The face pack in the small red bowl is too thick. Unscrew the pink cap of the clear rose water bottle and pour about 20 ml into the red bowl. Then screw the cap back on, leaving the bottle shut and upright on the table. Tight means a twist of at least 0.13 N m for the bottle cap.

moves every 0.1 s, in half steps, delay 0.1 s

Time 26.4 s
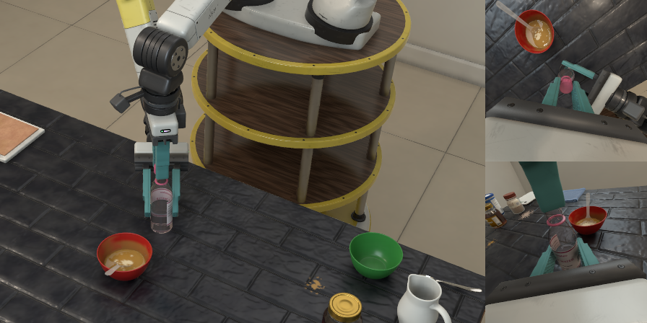C539 R473780554506542410400500493044e449680665 L472756558500600500478500597026e519670632

L503508503
L501508502500502500500
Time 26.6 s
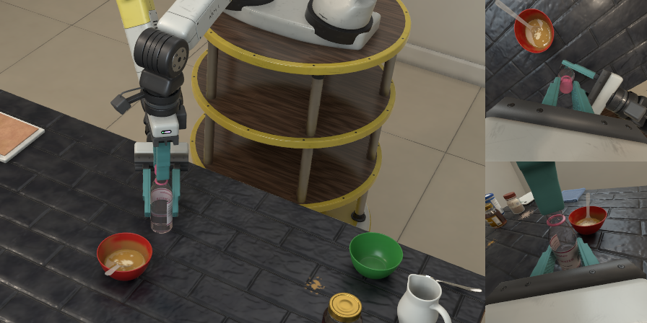C539 R473780554506542410400500493044e449680665 L472757558500600500478500597026e519670632

L503508503500508500500
L503508503500514500500
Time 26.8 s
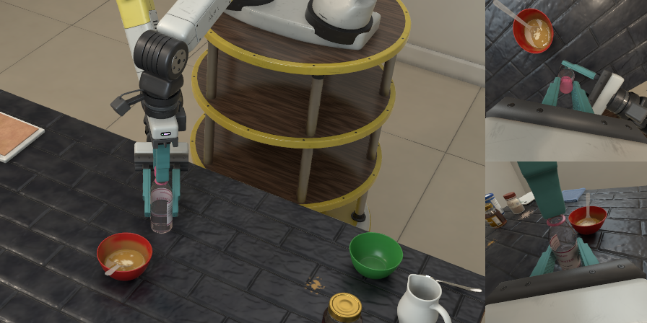C539 R473780554506542410400500493044e449680665 L472758558500600500479500598026e519670632

L504508501500522500500
L502508501500530500500
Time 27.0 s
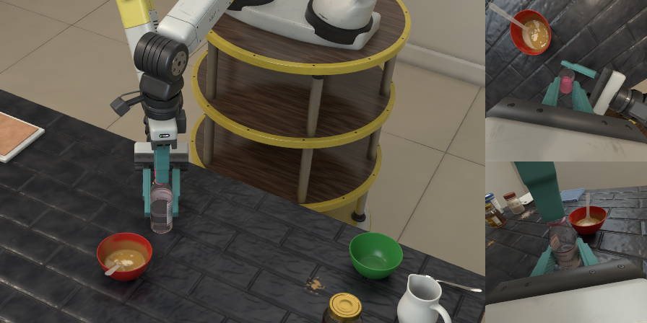C539 R473780554506542410400500493044e449680665 L472759558500600500486500599026e519670631

L501506502500542500500
L501502502500558500500
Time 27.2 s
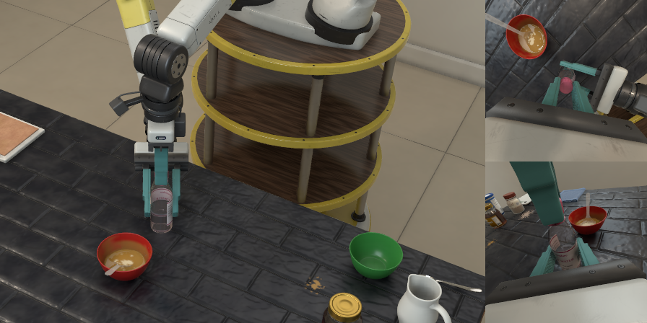C539 R473780554506542410400500493044e449680665 L472760558500600501499499600026e519671631

L503500503498578499500
L503500503499594502500
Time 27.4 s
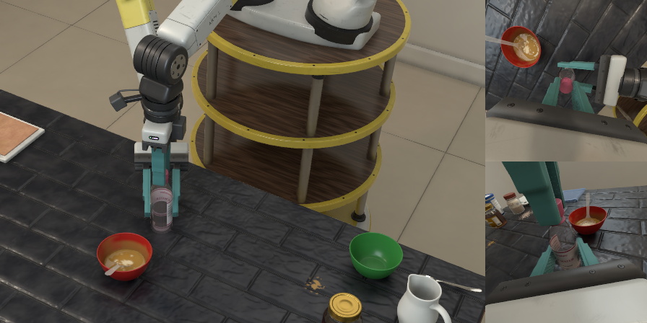C539 R473780554506542410400500493044e449681665 L472760558500600501524499597026e520671630

L502500501500604500500
R502498501 L502500501500608500500
